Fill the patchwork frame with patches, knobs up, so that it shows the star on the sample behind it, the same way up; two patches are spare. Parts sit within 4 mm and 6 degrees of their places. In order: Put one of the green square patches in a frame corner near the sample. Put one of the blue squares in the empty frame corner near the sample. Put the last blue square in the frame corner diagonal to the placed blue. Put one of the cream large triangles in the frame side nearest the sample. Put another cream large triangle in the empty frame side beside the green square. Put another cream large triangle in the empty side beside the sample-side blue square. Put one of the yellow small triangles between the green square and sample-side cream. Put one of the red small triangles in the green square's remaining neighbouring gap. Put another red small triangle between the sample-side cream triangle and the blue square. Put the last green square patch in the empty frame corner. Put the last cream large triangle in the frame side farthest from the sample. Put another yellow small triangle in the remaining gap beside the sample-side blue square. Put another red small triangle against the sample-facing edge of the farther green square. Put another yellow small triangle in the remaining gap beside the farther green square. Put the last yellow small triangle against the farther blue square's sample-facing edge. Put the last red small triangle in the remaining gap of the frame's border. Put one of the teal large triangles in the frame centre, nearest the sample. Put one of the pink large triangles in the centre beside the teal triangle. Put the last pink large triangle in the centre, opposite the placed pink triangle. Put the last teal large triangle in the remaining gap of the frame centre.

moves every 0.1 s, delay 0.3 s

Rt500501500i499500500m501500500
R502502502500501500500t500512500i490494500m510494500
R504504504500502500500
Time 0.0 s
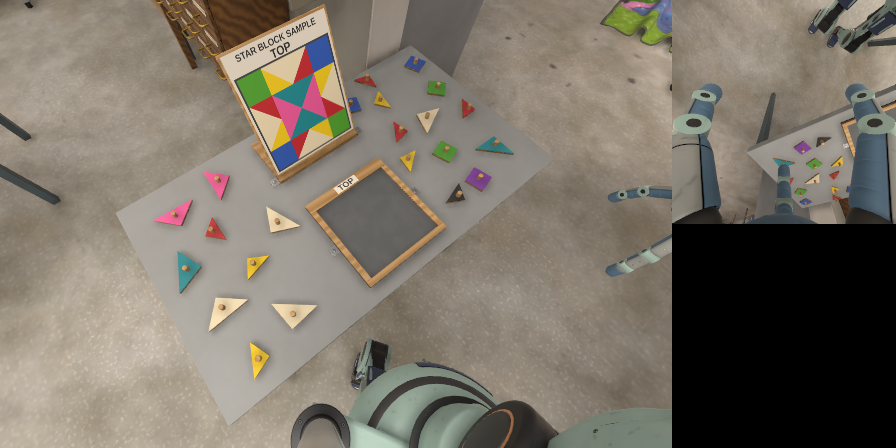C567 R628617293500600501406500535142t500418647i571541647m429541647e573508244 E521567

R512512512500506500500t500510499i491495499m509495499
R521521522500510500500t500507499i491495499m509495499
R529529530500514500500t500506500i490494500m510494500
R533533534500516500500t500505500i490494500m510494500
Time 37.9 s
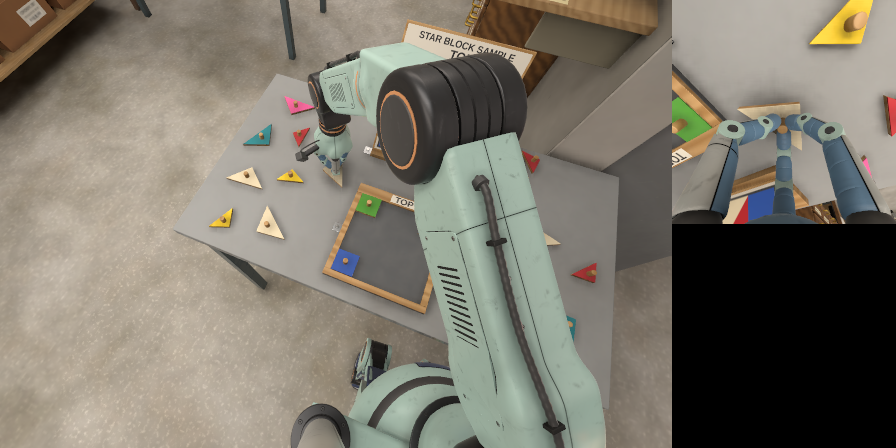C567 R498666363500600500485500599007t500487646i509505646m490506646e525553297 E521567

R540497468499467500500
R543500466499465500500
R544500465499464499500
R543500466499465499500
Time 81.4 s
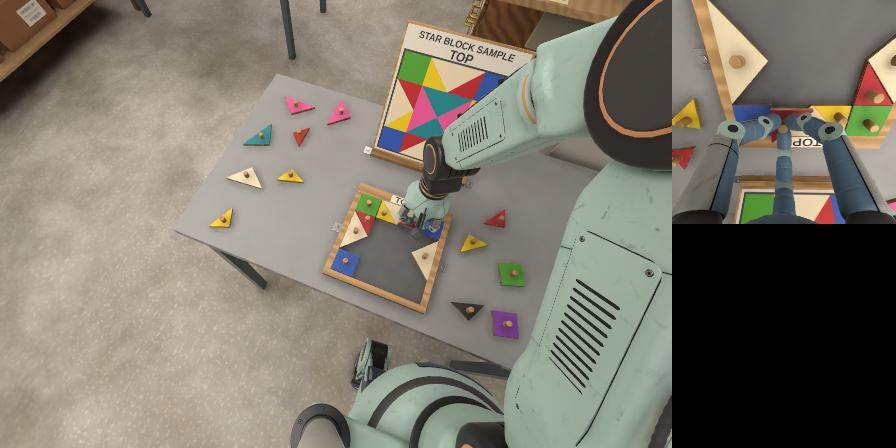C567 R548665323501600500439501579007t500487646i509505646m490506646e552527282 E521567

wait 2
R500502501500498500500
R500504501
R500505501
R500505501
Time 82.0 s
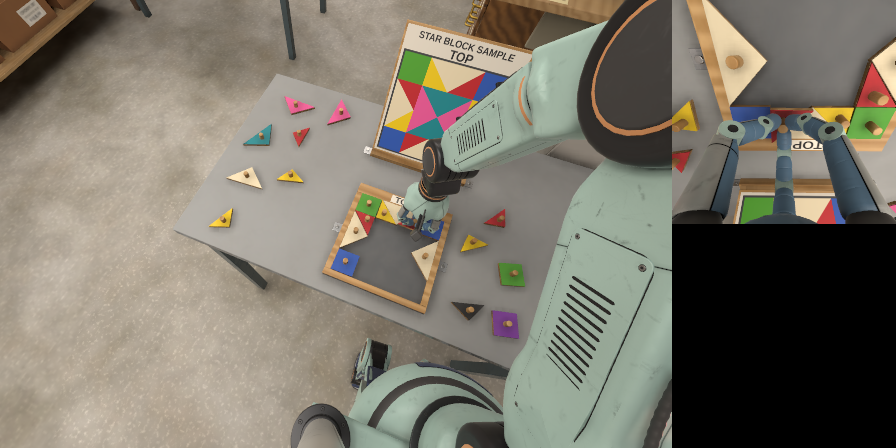C567 R548667323500600500439500579007t500487646i509505646m490506646e552527282 E521567

R500505501
R500504502
R500504502
R500503501
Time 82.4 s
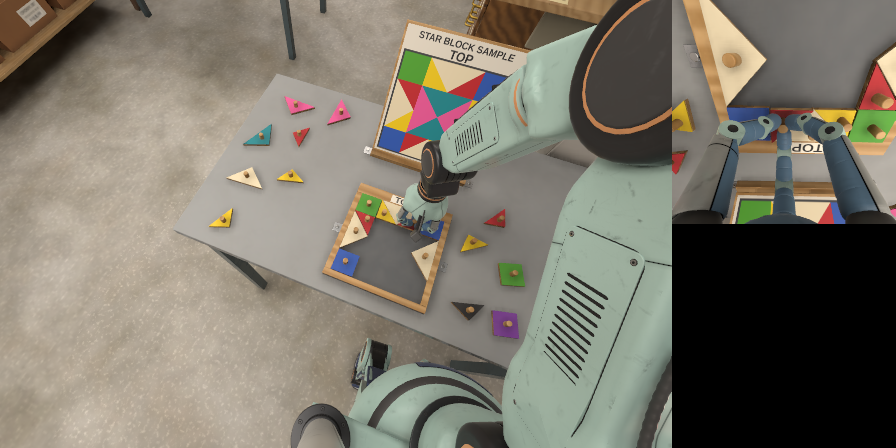C567 R548669323500600500437500578007t500487646i509505646m490506646e552529284 E521567

hold
hold
R500501500t500507497i492494496m508495496
Rt500502499i498499499m502499499
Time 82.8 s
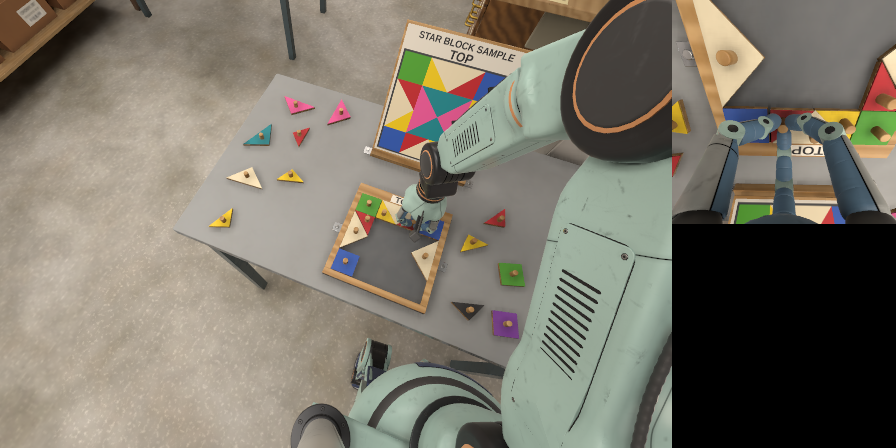C567 R548670324500600500437500578007t500487646i509505646m490506646e552530285 E521567

Rt500498500i501501500m499501500
R500500500t500496500i503502500m497502500
R500494500t500494500i507504500m494503500
R500486500t500491500i511506500m491505500
R502474499t500494500i508505500
R506464497
R519461491500499500500
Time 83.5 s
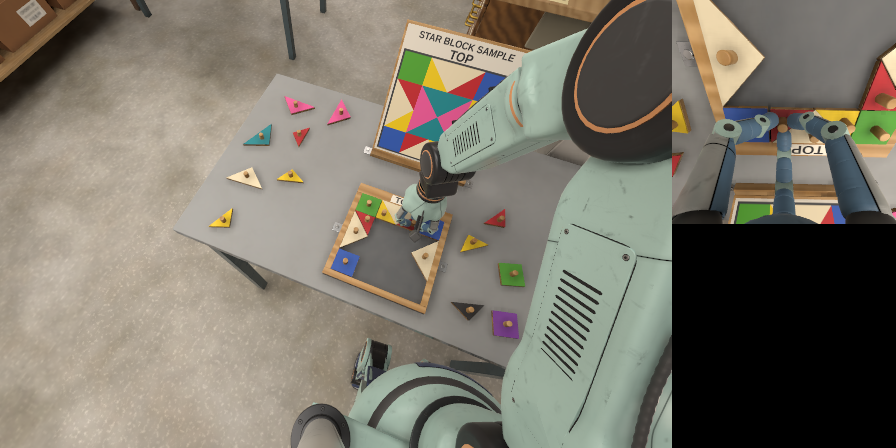C567 R548670324500600500437500578013t500484646i511507646m488507646e552529284 E521567

R533463485
R545473478500498500500
R552484475499497500500
R556494474499497500500
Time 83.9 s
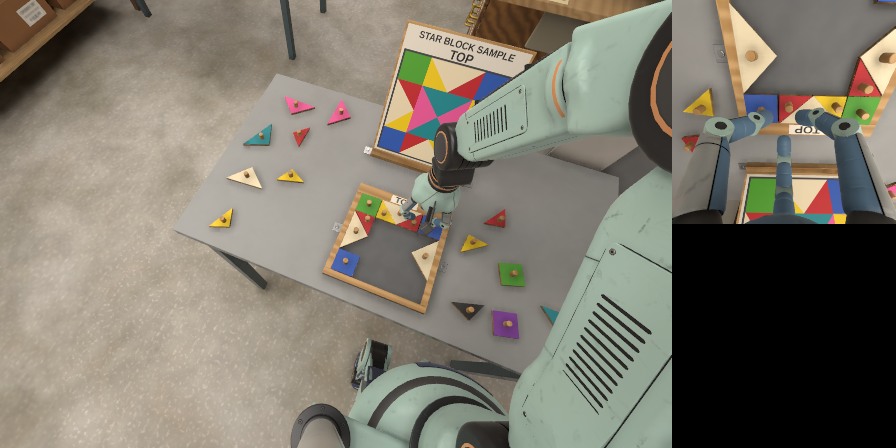C567 R551656322500600500437500577031t500477646i520512646m480512646e554520274 E521567

R557499473500498500500
R556500473500498500500
R557500473499497499500
R557501473499497499500
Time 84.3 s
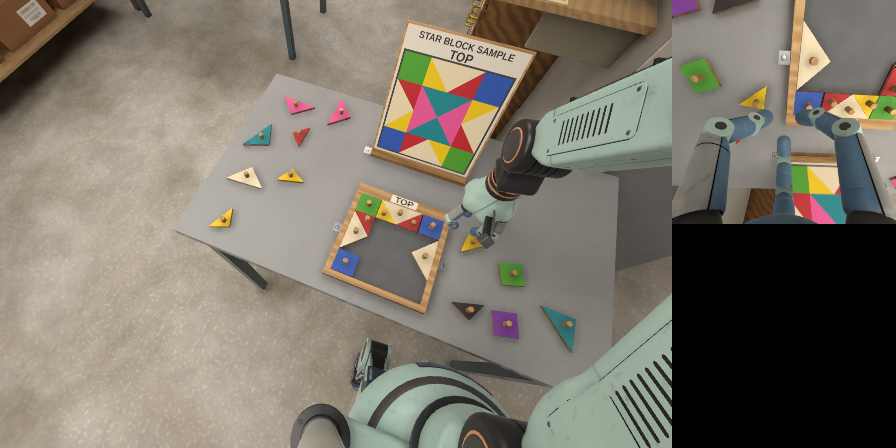C567 R570648314500600500434500575031t500477646i520512646m480512646e563514263 E521567

R557501473499498499500
R557501473499498499500
R557501474500497499500
R557501474500497499500
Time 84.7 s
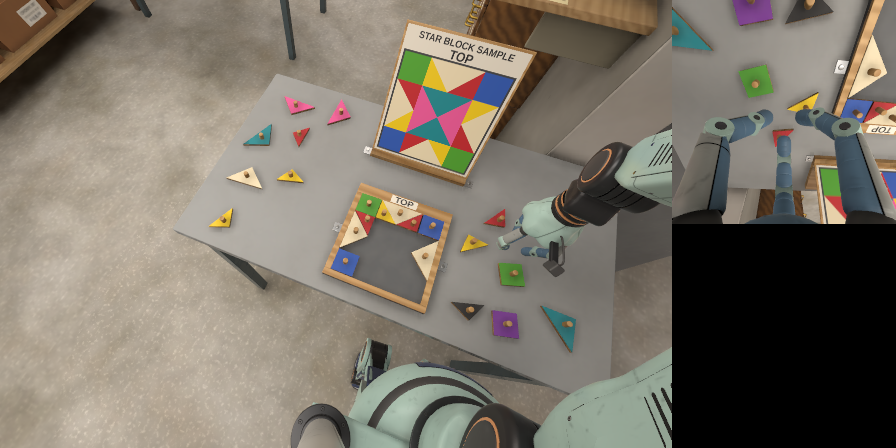C567 R597647301499600501431499572031t500477646i520512646m479512646e572513258 E521567

R557501474499498499500
R556501474499498499500
R556501474499497499500
R552501476500497499500
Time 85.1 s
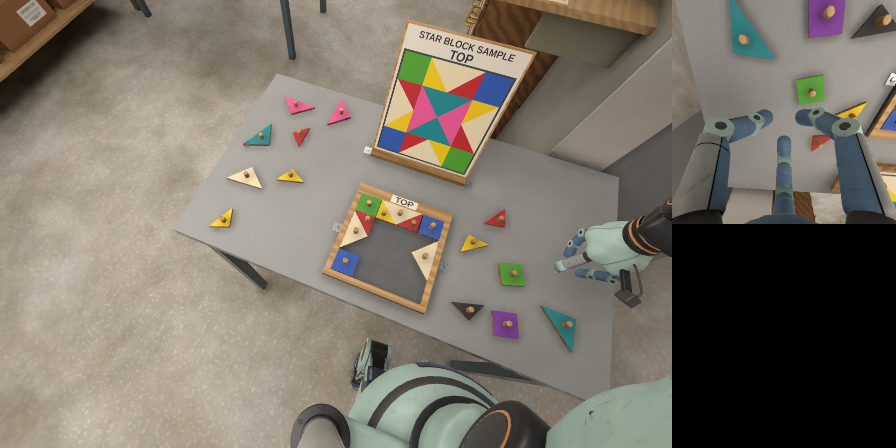C567 R622647290499600501428499570031t500477646i520512646m479512646e583515255 E521567

R546501479
R532501485
R517500492499499499500
R506500497
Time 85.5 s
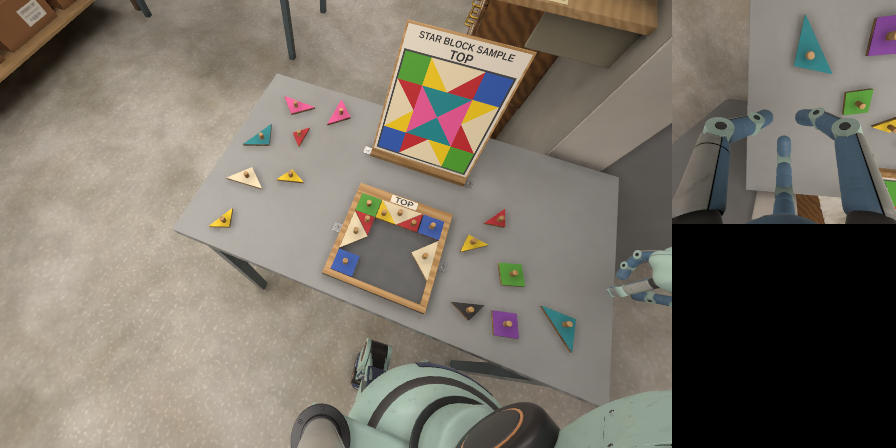C567 R646648279499600501426499567031t500477646i520512646m479512646e595520252 E521567

hold
R500500501500500500500
R500500501
hold
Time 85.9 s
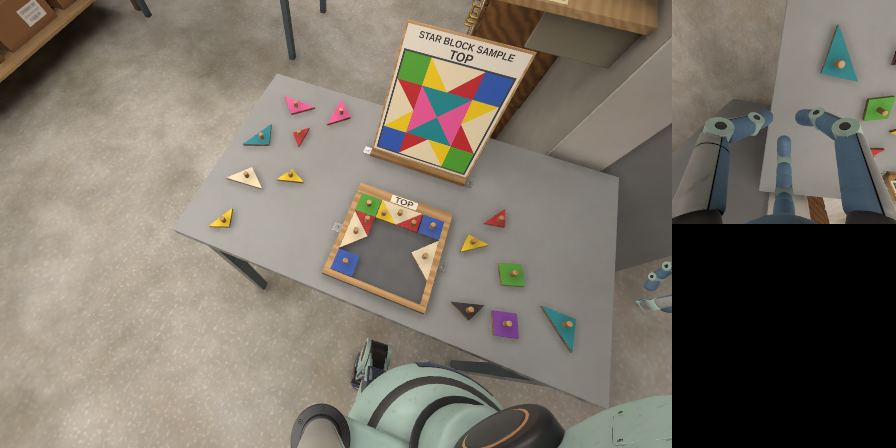C567 R655648274500600500425500566031t500477646i520512646m479512646e600522250 E521567

B500502500
R500500500 B500505500
B500508500
B500512499
B499515499
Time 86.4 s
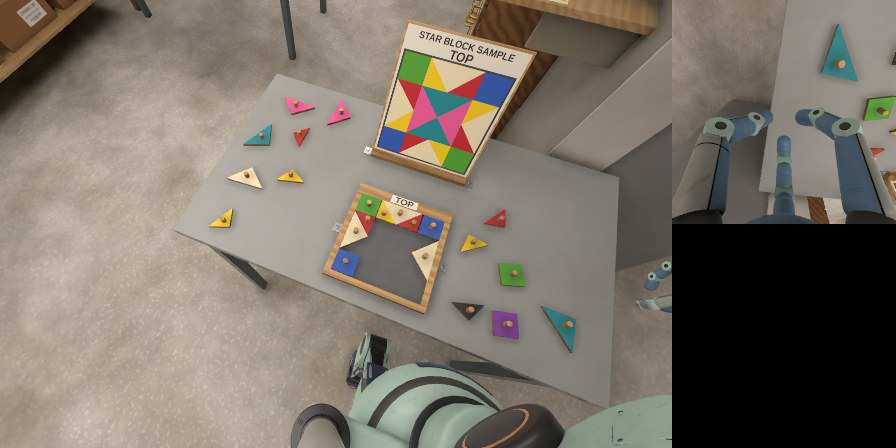C567 R655648274500600500425500566031t500477646i520512646m479512646e600522250 E521567

B499518499
B499521499
B500524499
B499527499
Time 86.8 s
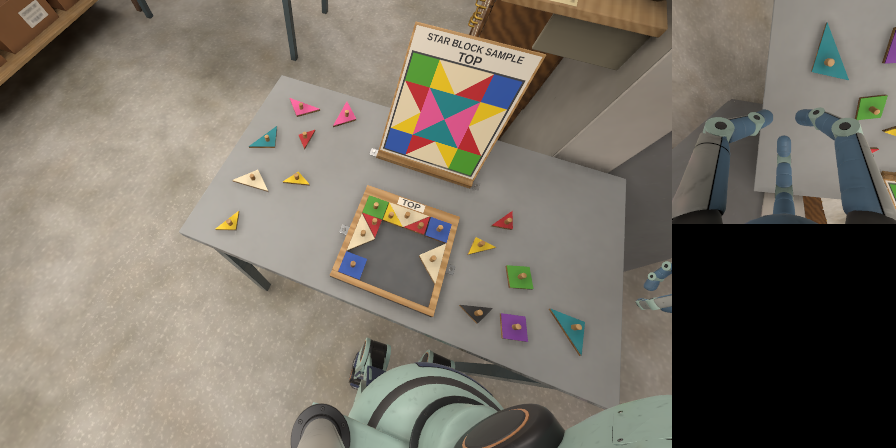C567 R655648274500600500425500566031t500477646i520512646m479512646e600522250 E521567

B499529498
B499532498
B499534498
B499535499
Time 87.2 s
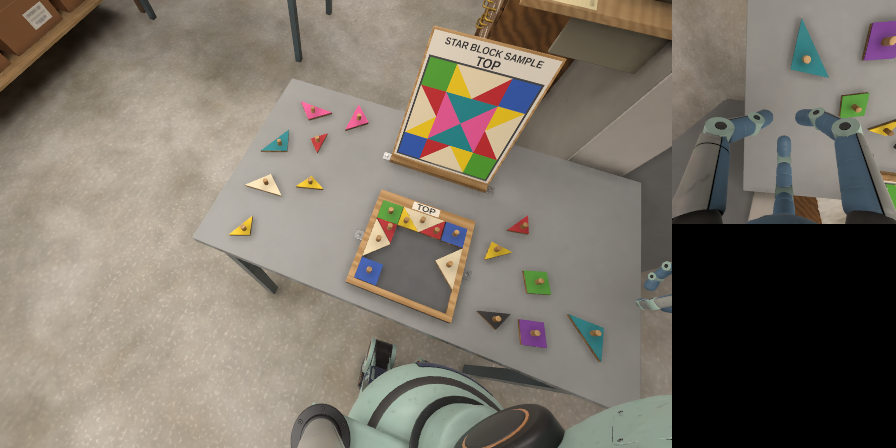C567 R655648274500600500425500566031t500477646i520512646m479512646e600522250 E521567

B499536498
B499537498
B499539498
B499539498
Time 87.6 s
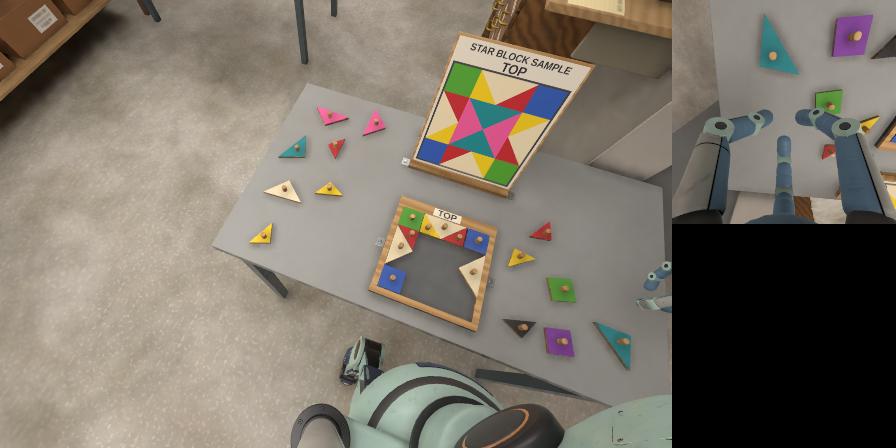C567 R655648274500600500425500566031t500477646i520512646m479512646e602522249 E521567

B499539498
B499539498
B499539498
B499538498
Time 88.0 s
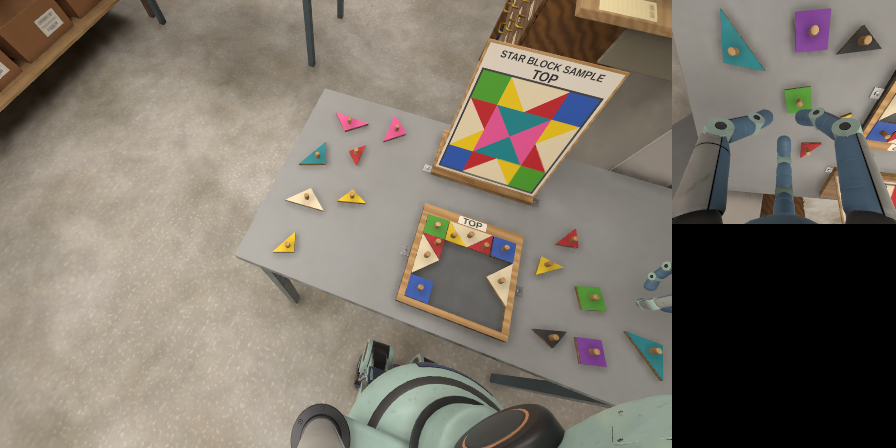C567 R655647274500600500425500566031t500477646i520512646m479512646e602522249 E521567

B499537498
B499536498
B499535499
B499533499
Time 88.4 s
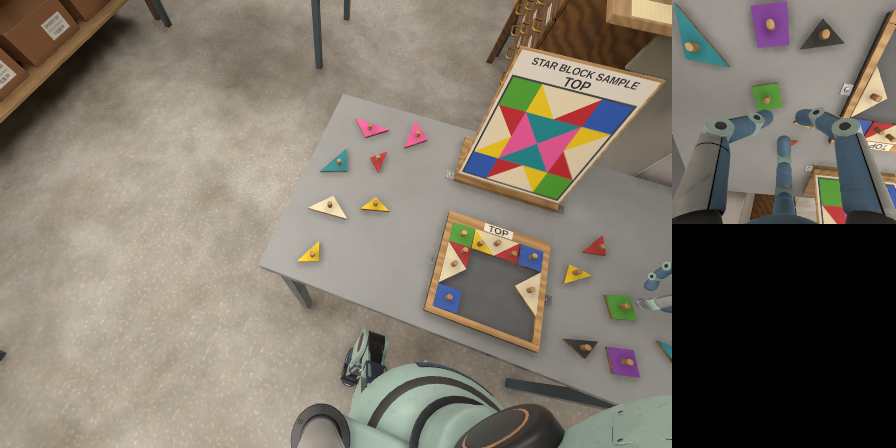C567 R655648274500600500425500566031t500477646i520512646m479512646e602522250 E521567

B499531498
B499528498
B499526499
B499523499
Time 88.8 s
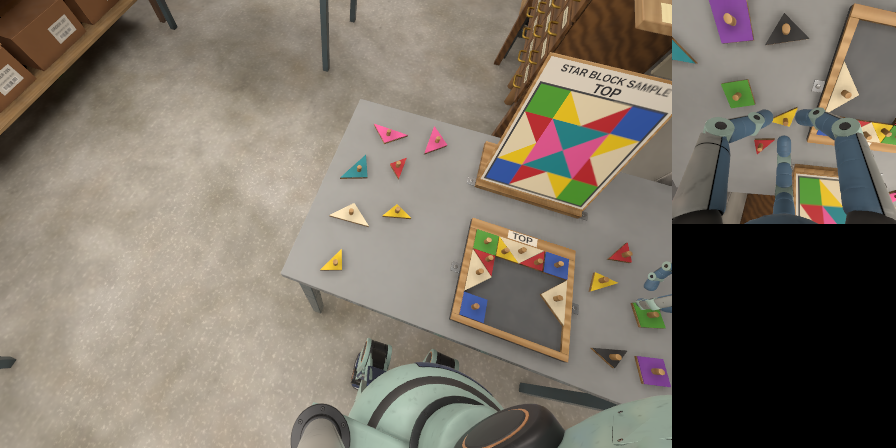C567 R655648274500600500425500566031t500477646i520512646m479512646e600522250 E521567

B500520499
B500517499
B500514499
B499511500
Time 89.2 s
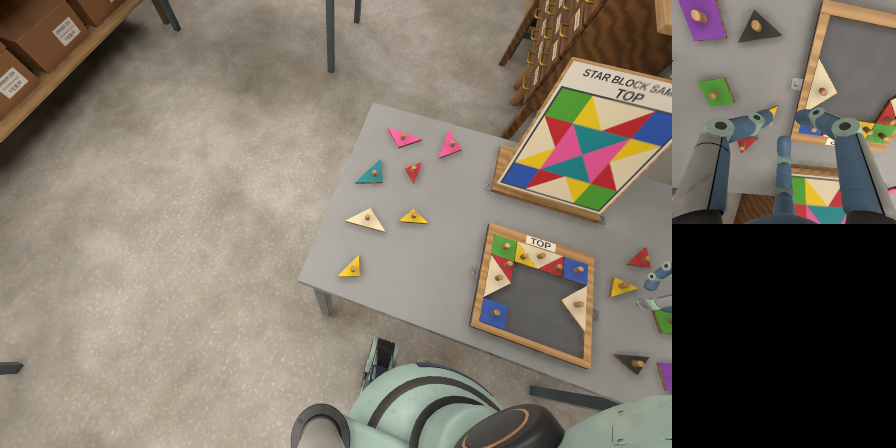C567 R655647274500600500425500566031t500477646i520512646m479512646e601522250 E521567

B499508500
hold
hold
hold
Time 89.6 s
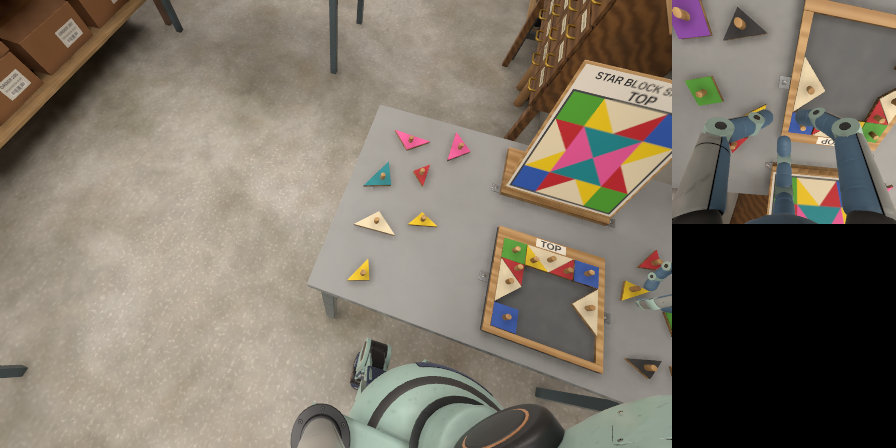C567 R655648274500600500425500566031t500477646i520512646m479512646e600522250 E521567

hold
hold
E498499
E481496
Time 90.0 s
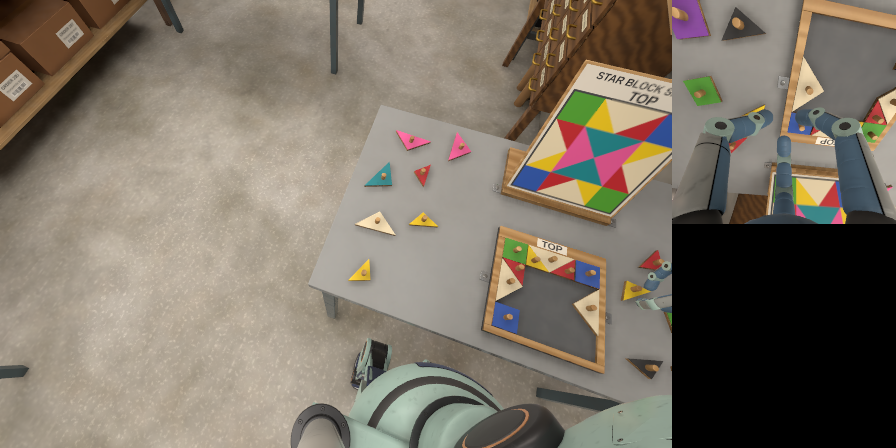C567 R655648274500600500425500566031t500477646i520512646m479512646e599522250 E521567

E452489
E422482
E404477
E408478
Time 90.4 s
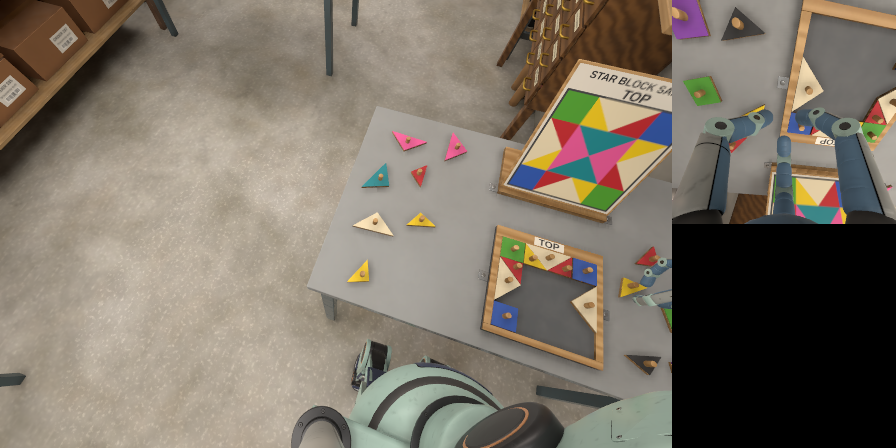C566 R654648280500600500422500563031t500477646i520512646m479512646e599523254 E519566

E432484
hold
hold
hold
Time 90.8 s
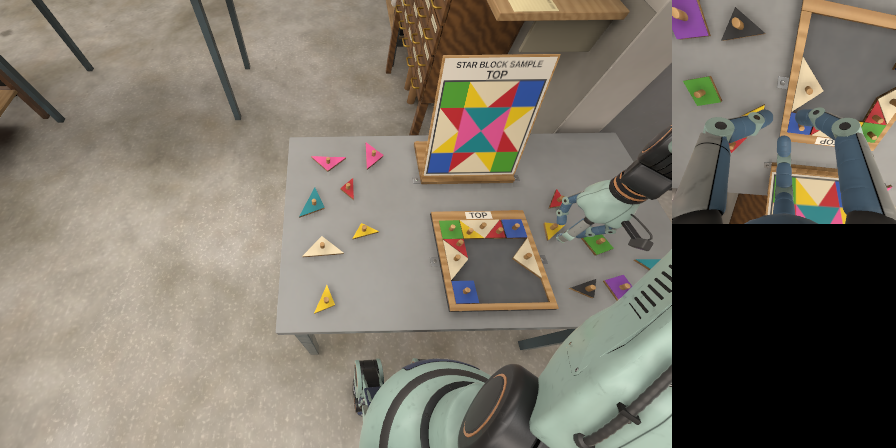C561 R626649332500600500405500530031t500477646i520512646m479512646e585524287 E497561

hold
hold
hold
R501500500
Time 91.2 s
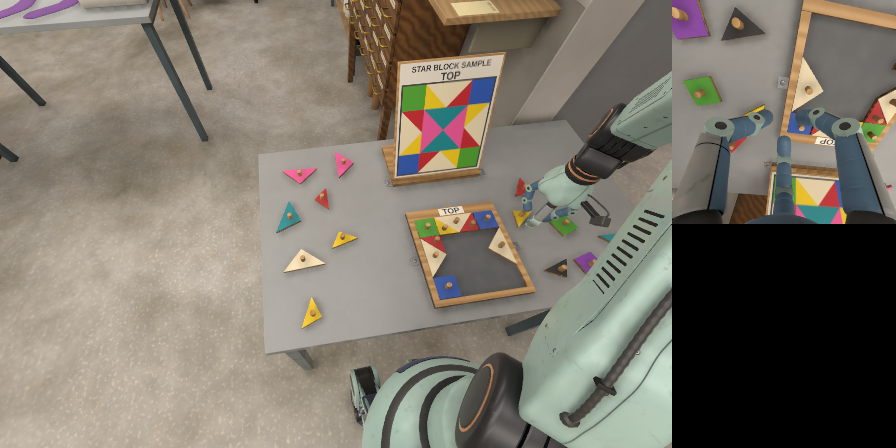C560 R616650342500600500402500521031t500477646i520512646m479512646e579524294 E492560

R504501501
R509502503500501500500
R521505506500503500500
R533508509500504500500
R542511511500505500500
R547512513500505500500
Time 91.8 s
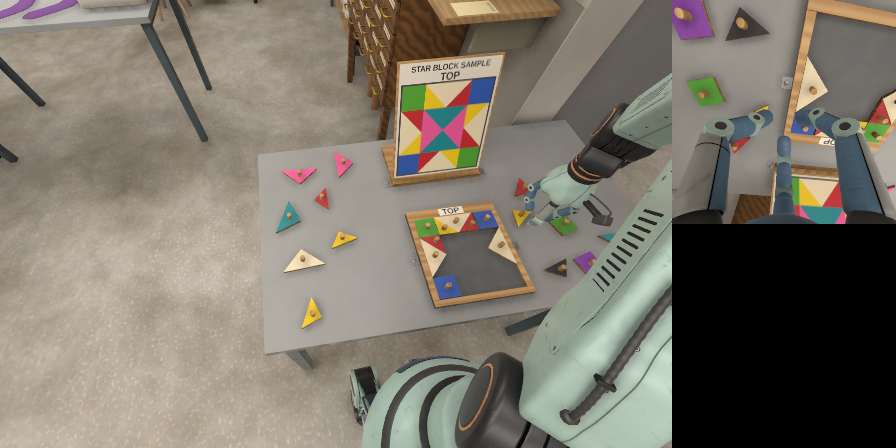C560 R619650343500600500403500522031t500477646i520512646m479512646e581525295 E492560

R547512513500505499500
R546512512500506499500
R541514511500505499500
R533517509501504499500
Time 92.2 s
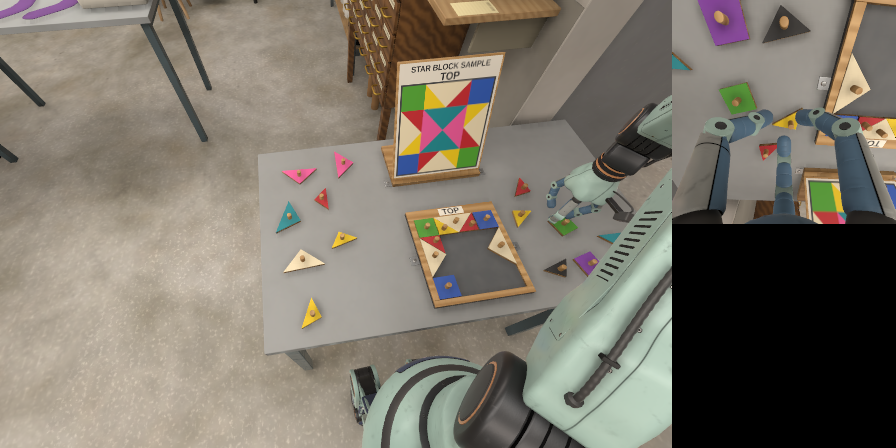C560 R635654348499600500404499528031t500477646i520512646m479512646e591534300 E492560

R520518506
R508517503
R502513501
R501508500500500500500
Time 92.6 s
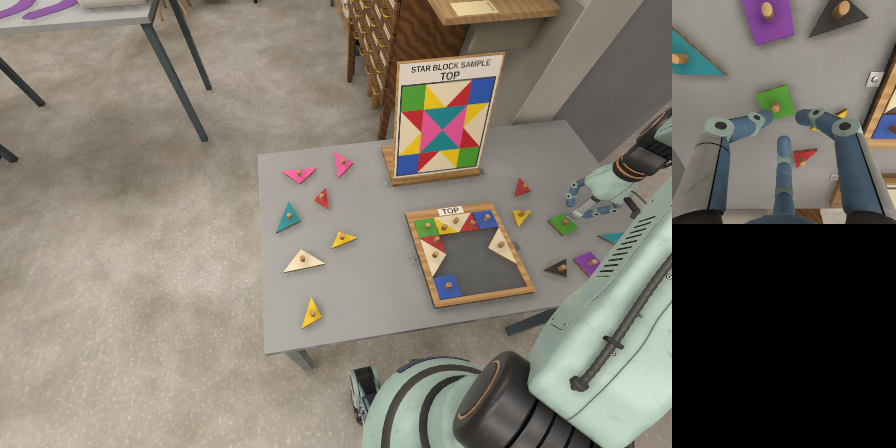C560 R652661353500600500406500535031t500477646i520512646m479512646e602547303 E492560

R500503500
hold
hold
hold
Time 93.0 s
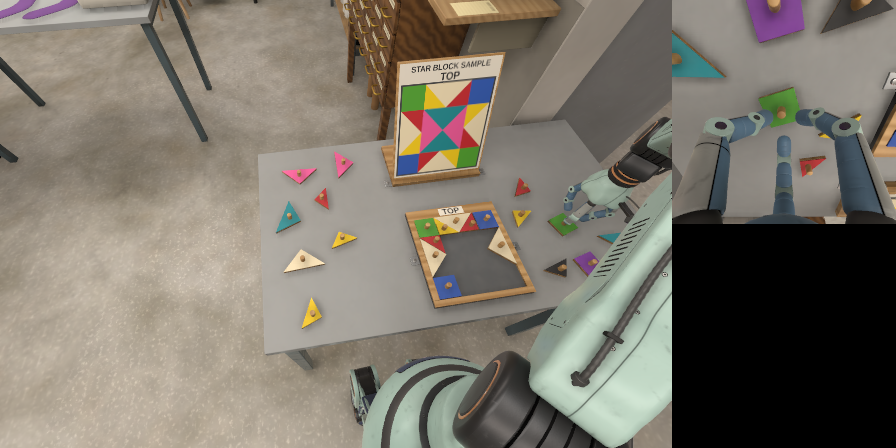C560 R655666353500600500407500536031t500477646i520512646m479512646e604552305 E492560

R501508501t500505500i496497500m503498500
R502515501
R502517501t500505500m503498500
R501514500t500505500i496498500m503498500
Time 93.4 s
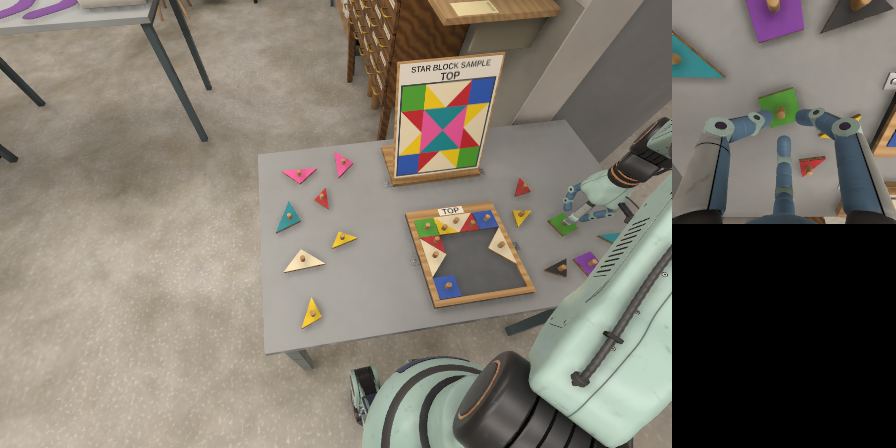C560 R655667353500600500407500536031t500477646i520512646m480512646e604552305 E492560

R500510500t500504500i496498500m503498500
R500505500t500505500i496498500m504498500
Rt500505500i496498500m504498500
Rt500505500i496498500m504498500
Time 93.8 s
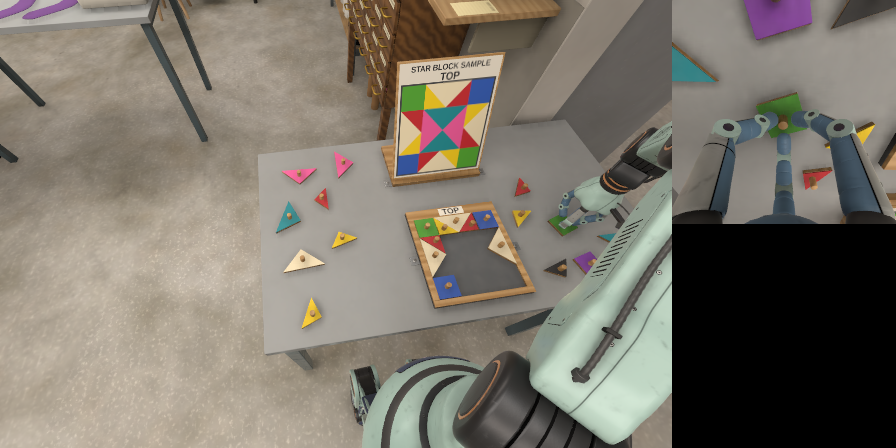C560 R655673353500600500407500536019t500484646i515509647m483509646e606556307 E492560

Rt500505500i496497500m504498500
R500499500t500501500i499499500m501500500
R499494500t500504497i494497496m505497497
R499487500t500508495i489494493m510494494
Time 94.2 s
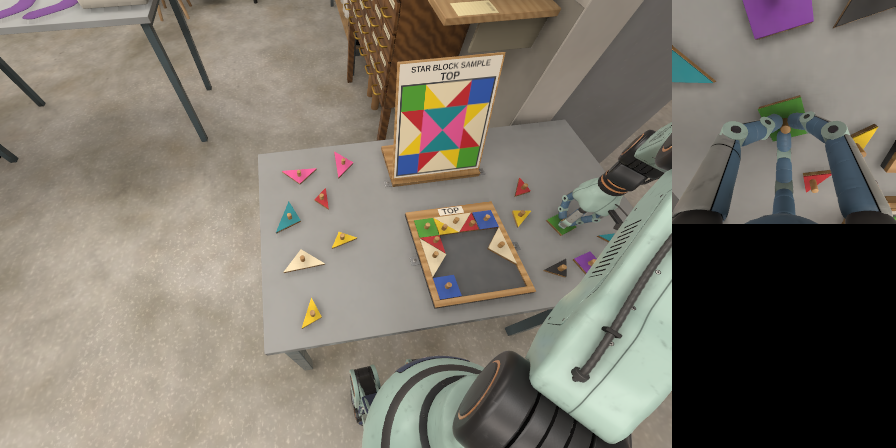C560 R655674354500600500407500536010t500490647i512507647m487508647e606557307 E492560

R498475499t500510494i486492491m513492492
R495468496500501500500
R484472487500503500500
R472482477500505500500
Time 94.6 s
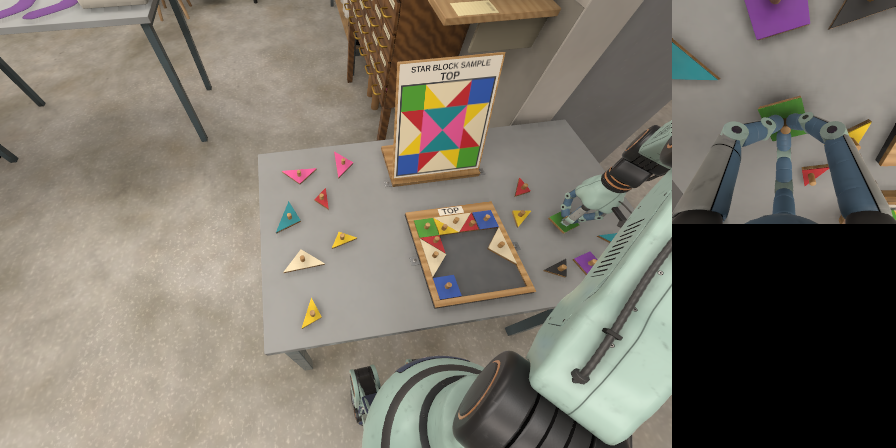C560 R655670354500600500407500536007t500491646i510506646m488507646e605555306 E492560

R460491468500507500500
R453497463499509500500
R451499461499509501500
R451500460500509501500
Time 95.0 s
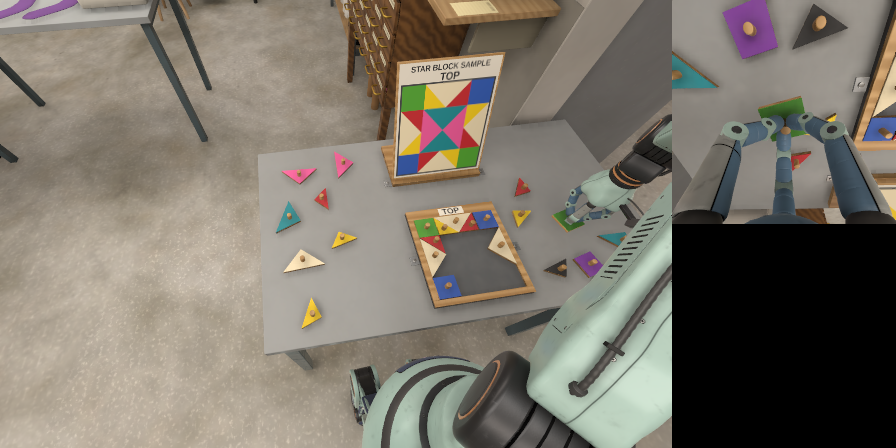C560 R648660348500600501408500540007t500491646i510506646m488507646e599542301 E492560

R451500461500509501500
R451501461499509501500
R458505466499508501500
R465511472499506501500
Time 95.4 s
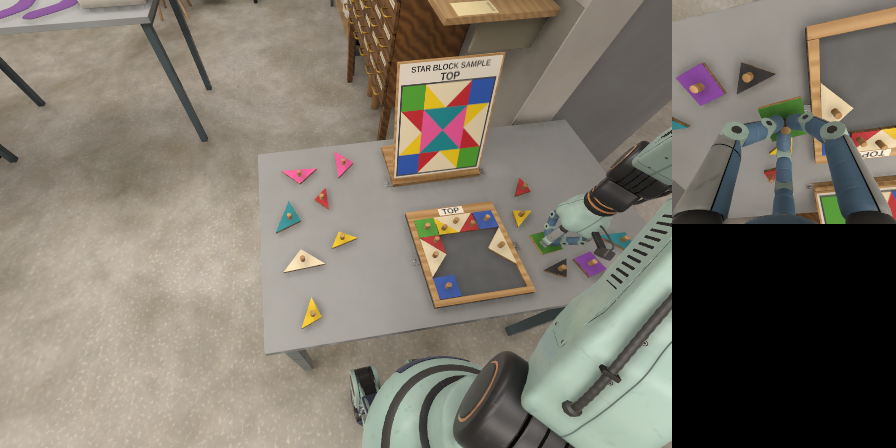C560 R625659329501600501415500553007t500491646i510506646m488507646e588528294 E492560

R479518484499504500500
R490521492
R498516498
R500510500500500501500
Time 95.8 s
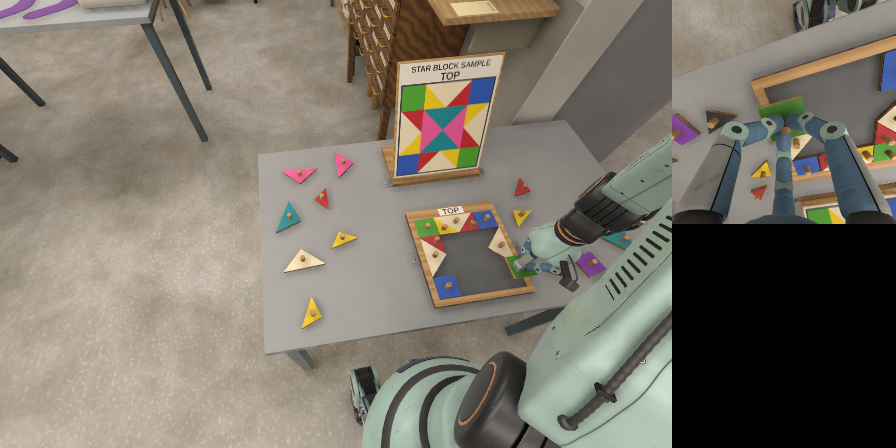C560 R609663316500600500421500562007t500491646i510506646m488507646e581522290 E492560

R500505500
hold
hold
hold
